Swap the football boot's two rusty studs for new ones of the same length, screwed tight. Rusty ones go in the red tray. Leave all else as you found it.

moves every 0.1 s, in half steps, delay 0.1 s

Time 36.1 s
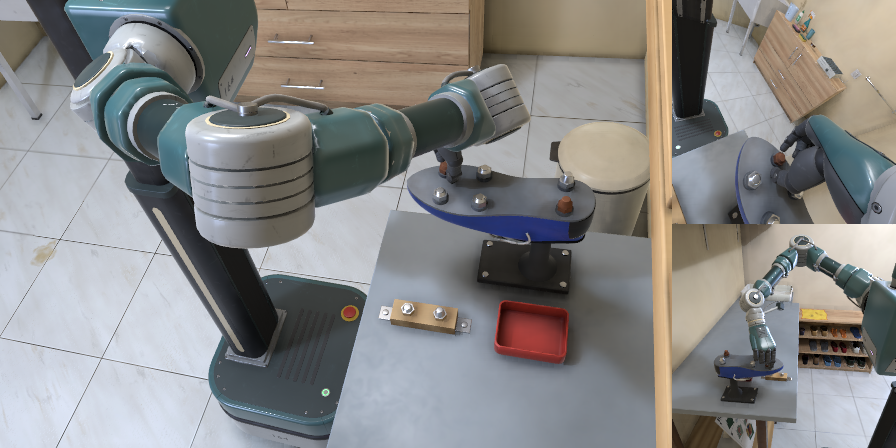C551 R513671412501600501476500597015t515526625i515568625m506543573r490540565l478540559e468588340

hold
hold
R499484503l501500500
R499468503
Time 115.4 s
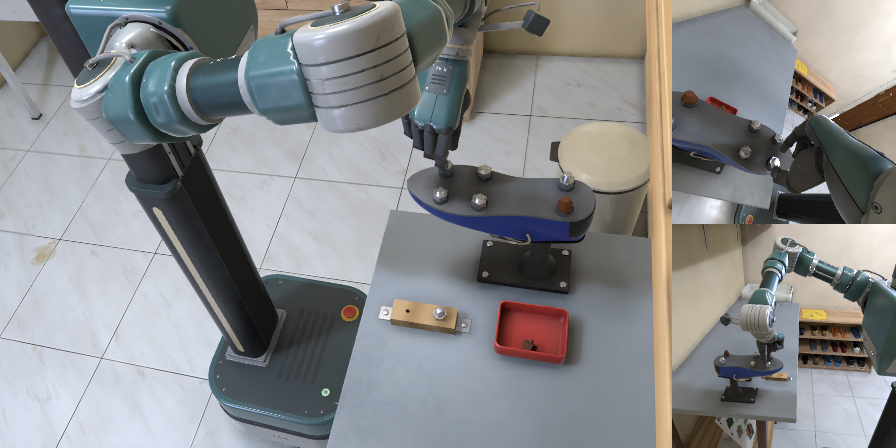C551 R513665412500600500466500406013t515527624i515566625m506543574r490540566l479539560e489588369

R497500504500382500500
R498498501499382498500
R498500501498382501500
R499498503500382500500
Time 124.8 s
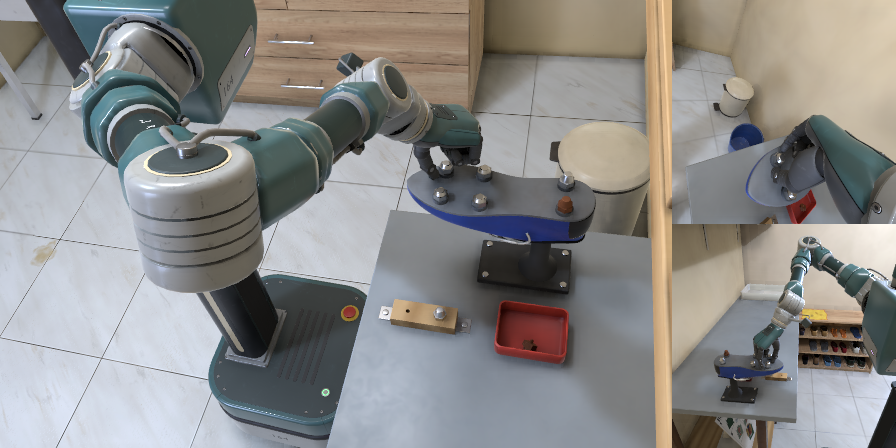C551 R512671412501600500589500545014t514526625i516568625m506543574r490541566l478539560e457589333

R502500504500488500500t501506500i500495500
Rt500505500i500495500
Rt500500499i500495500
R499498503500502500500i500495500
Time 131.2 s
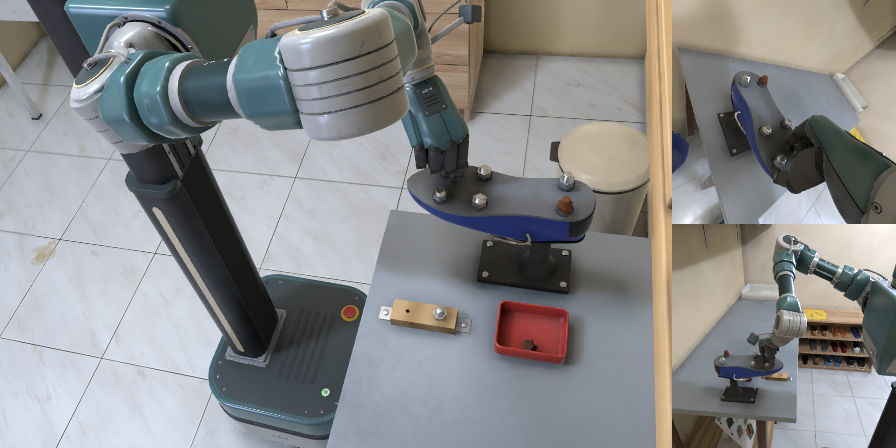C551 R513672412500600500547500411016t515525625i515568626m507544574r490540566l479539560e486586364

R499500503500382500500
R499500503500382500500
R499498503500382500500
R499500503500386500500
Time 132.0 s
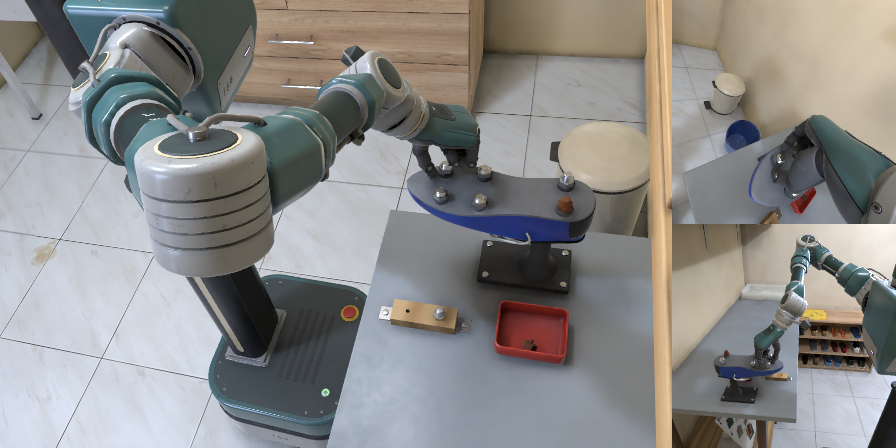C551 R512671412500600499592500539016t515525625i515568626m507544574r490540566l479539560e459588334

hold
hold
hold
R499500503500506500500t500506500i500493500
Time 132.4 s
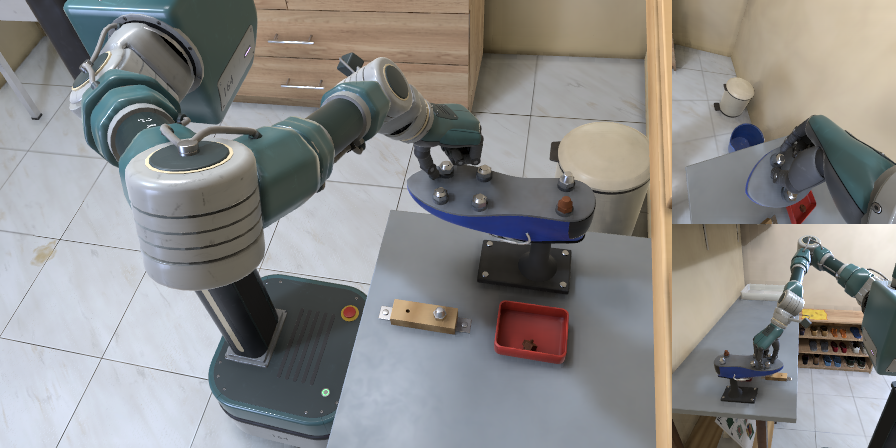C551 R513671412501600499589500545016t515525625i515568626m507544574r490540566l479539560e458589333

R499500503500510500500
R499500503500510500500t500506500i500493500
Rt500506500i501493500
Rt500501500i501493500
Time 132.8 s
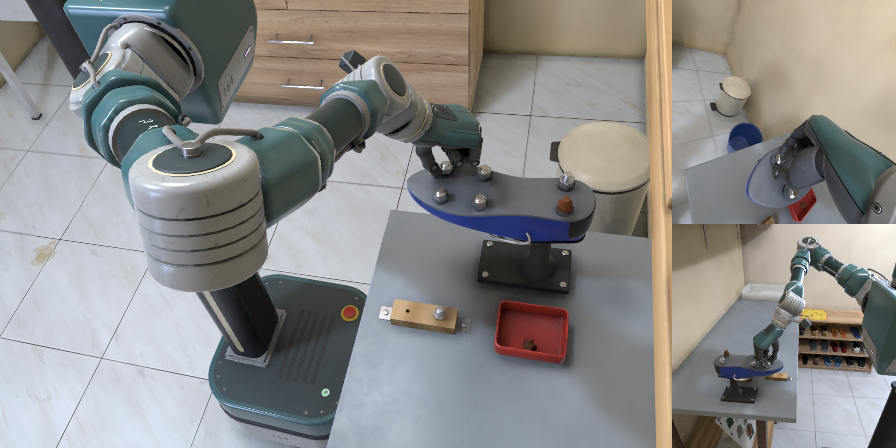C551 R513671412500600500591500541008t515530625i515562626m507544574r490540566l479539560e458589333

R499502503500504500500t501504498i501495498
R499502503500524500500t501510497i502490496m500500498r500500498l500500498
R496502502500550500500t502516495i503486494m500500497r500500497
R496500502500580500500t502516495l501500497
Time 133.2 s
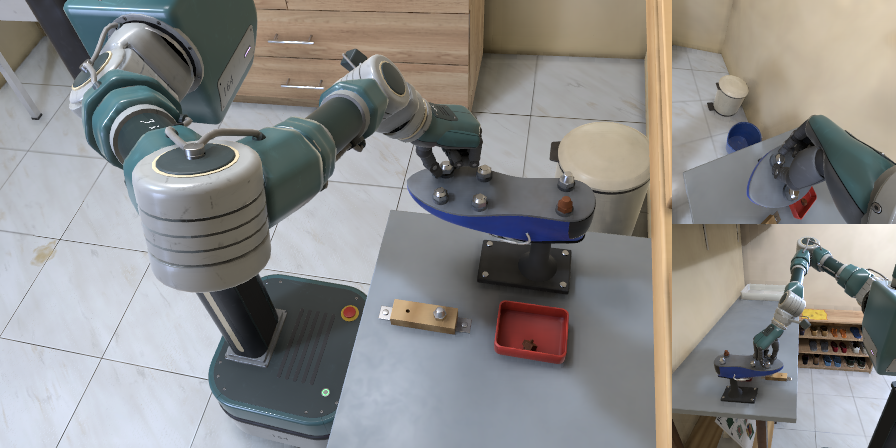C551 R513672412500600500594500535006t515531624i516560626m507544574r490540566l479539560e459590333

R497500504500602500500i502485495m500500497r500500497e578502560
R499500503500616500500m500500497r500500497l501500497
R499498503500618500500m500500497
R499498503498618501500t504515496m500500497r500500497l500500498e579508591
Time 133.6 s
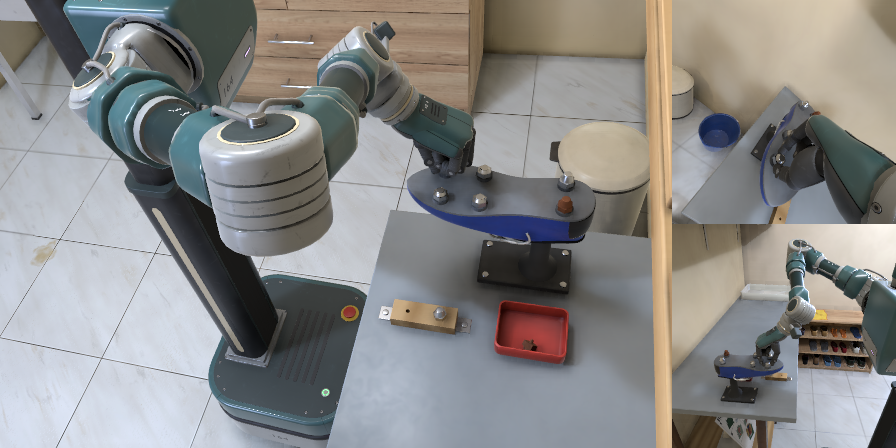C551 R513672412500600501596500472005t514532624i517559626m507544570r490540562l479539556e473591344

R497500504498618501500m500500497l500500498e567504591
R497500504498618501500m500500497r500501497l500500498e551474598
R497500504498618501500e536468583
R497498504498620501500i502486495m500500497l500501498
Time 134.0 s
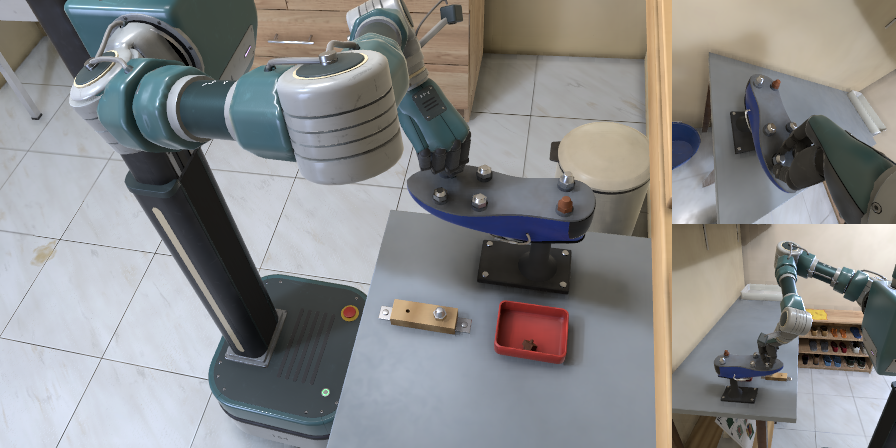C551 R512672412500600501546500411005t513532624i516559626m507544566r490540559l479540554e486591361

R499500503500620500500
R499500503500620500500t505515495m500501498r499501499e515526515
R499498503500618500500
R500500504500618500500l500501499
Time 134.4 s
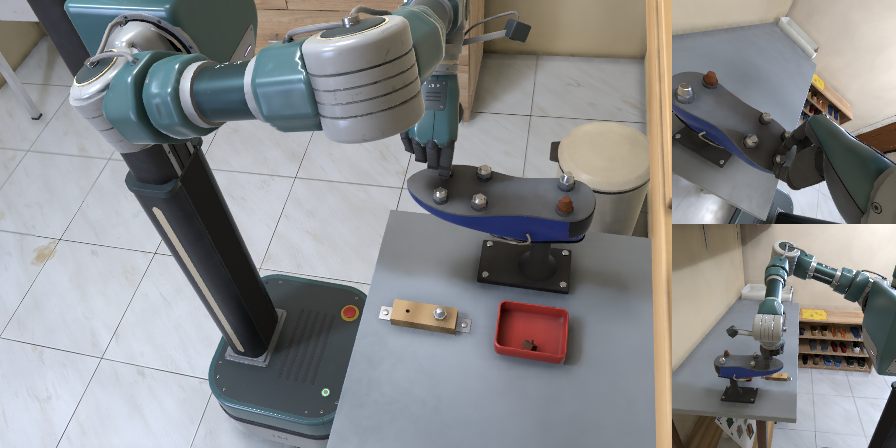C551 R512672412500600500467500406005t513532624i516559626m507544563r490541557l479540552e491592369

R501500502502618499500r500501499
R501500502502620499500
R501498502502620499500e479510452
R501500502502620499500
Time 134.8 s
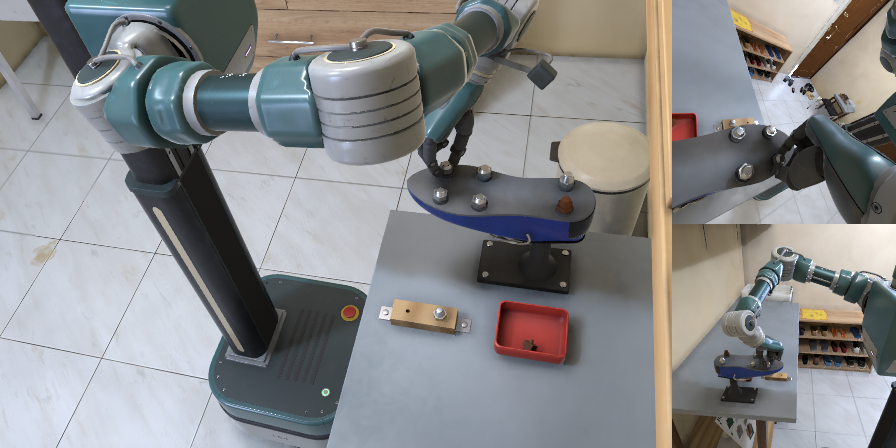C551 R512672413500600499409500458005t514532624i516559626m507545563r490542556l478541551e490596365

R503500501502620499500e462516430
R502500499504620498500
R500500500504620498500
R500500500501620497500t506515496r500501500
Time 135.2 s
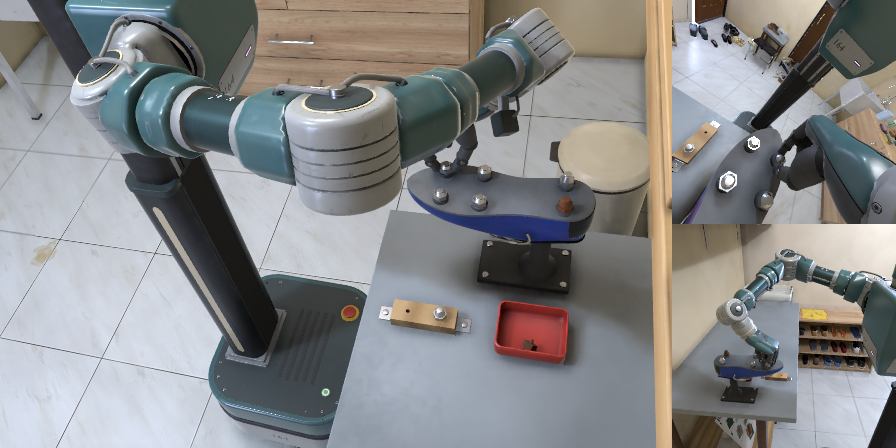C551 R512672413500600499407500537005t514532624i517559626m507545563r490542556l478541551e483599353

R500498500501620497500
R500498500501620497500
R500500500502616499500e428464450
R500500500502598499500
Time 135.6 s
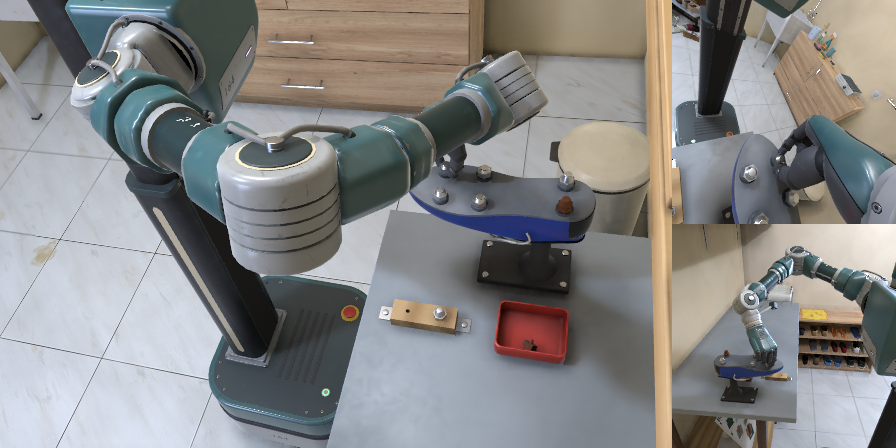C551 R513672413500600499463501593005t514532624i516560626m507545563r490543556l478541551e470596339

R498498501503574496500
R498498501501542497500
Rt507515496
hold
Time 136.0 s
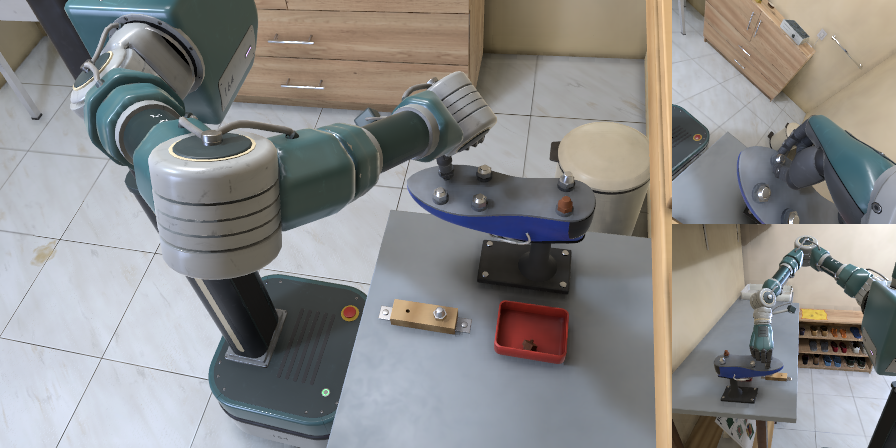C551 R513672413500600500515500599005t514532624i516560626m507545563r490543556l478541551e461588335

hold
hold
Rt502507498i500492498
R496500502t499500500i500499500
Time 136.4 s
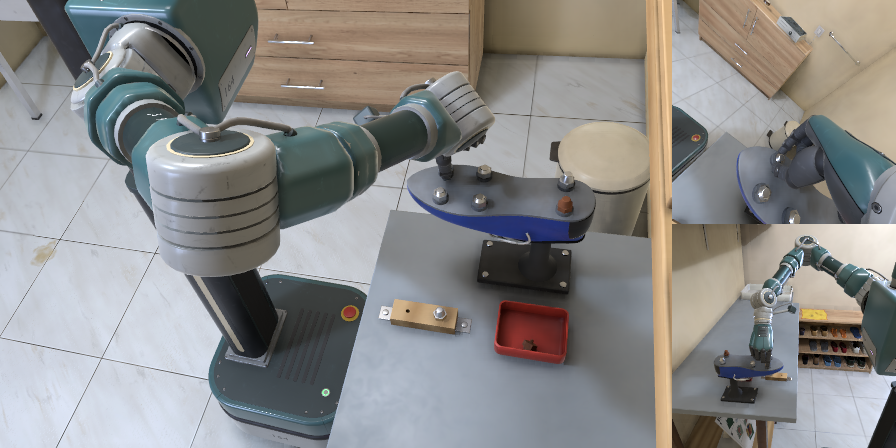C551 R513672412500600500516500599005t516532625i516560626m507545563r490543556l478541551e461588335

R496500502500498500500t500499500i500501500
R498502501500494500500t501498500i501501500
R499502503500476500500t501498500i500502500
R501500502499452498500t501497500i500502500
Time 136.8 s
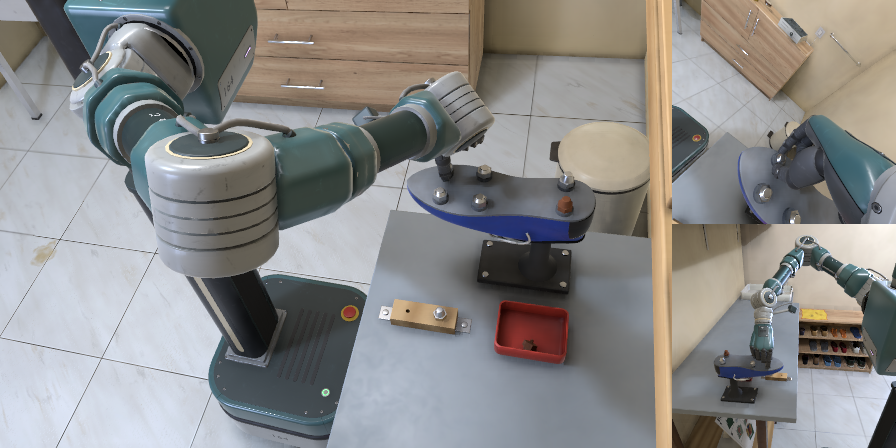C551 R513672412500600500515500599008t515531625i516562626m507545563r490543556l478541551e461589335

R501500502499420498500t500495500i500507499m500499504r500498503l500500502
R499500503500396500500i499507499r500497504l500499503
R498500505501384502500i499505499m499499508r500498506l501498506
R498498505498382501500i499501500m499499507r500500504
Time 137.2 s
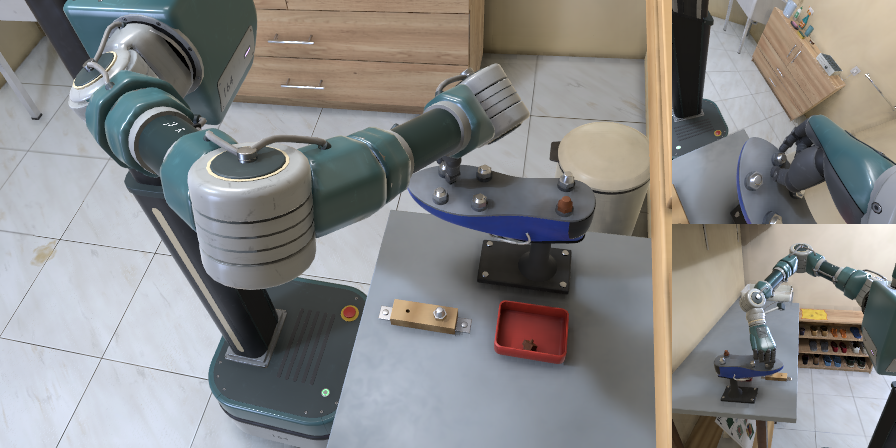C551 R513672412501600500466501594015t516526625i516568626m507544566r490541558l478541553e469596338

R497498504498382501500i500498500m500500506r500500503l500500503e570506576
R497498504498380501500m500500502r500500502l500500502
R499498503498380501500i500498500m500500502r500500502l500500502
R499500503497380499500m500500502r500500502
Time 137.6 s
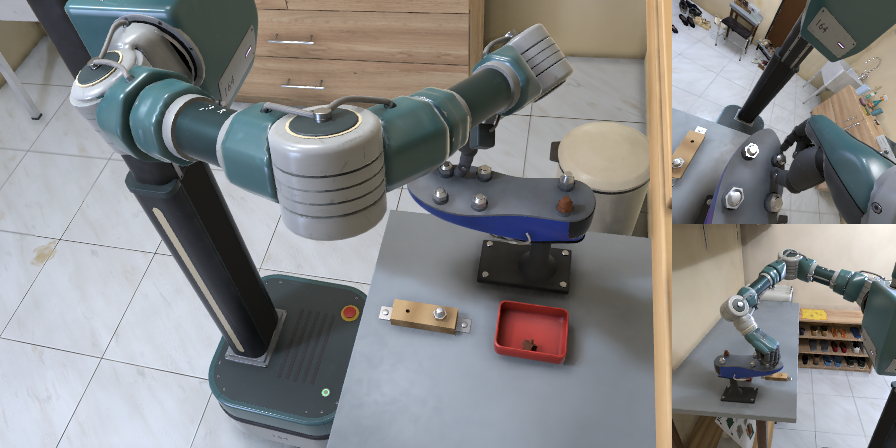C551 R512672413500600500408500540016t515525625i515569625m506543573r490540563l478540557e483599352

R498500501497382499500r500500502
R498500501497382499500l500500501
R498498501497382499500e518480547
R498498501497380499500
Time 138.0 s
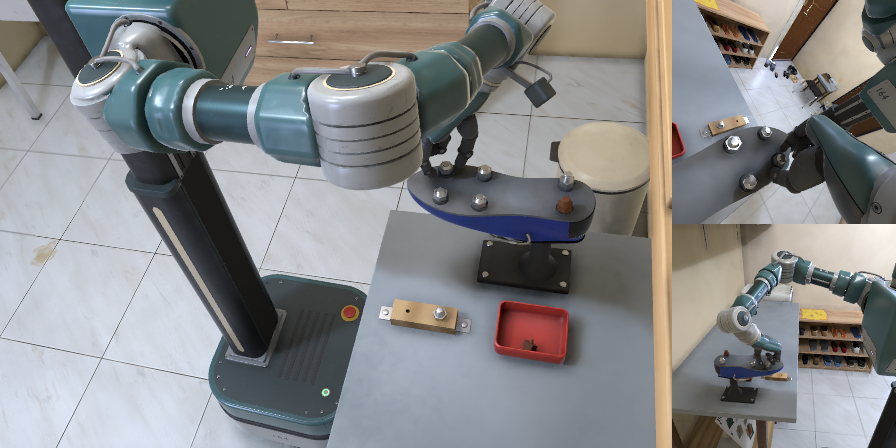C551 R512672413500600501408500460015t515525625i515568626m506543574r490540565l478539559e490599364

R498498501497380499500
R498500501497382499500
R501498502499382498500e489470497
R501498502500382500500
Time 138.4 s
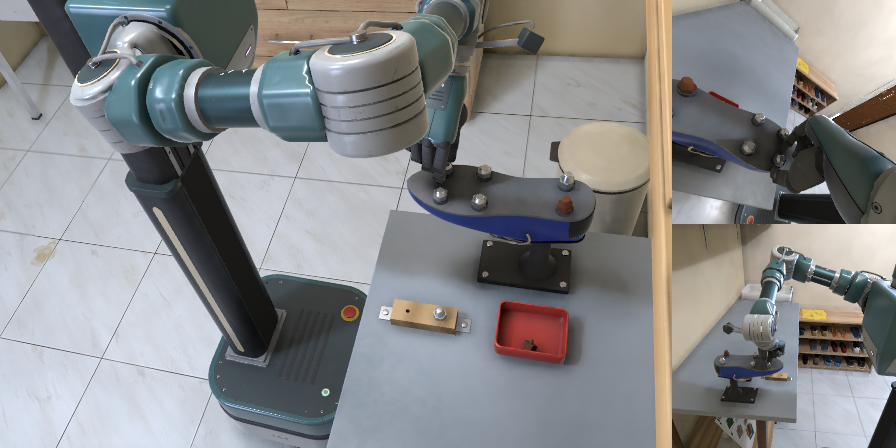C551 R512672412500600500467500406015t515525625i515568626m506543574r490540566l478539559e491594368

R499498503498382501500
R498500501498382501500
R498500501500382500500e453474439
R498500501500382500500
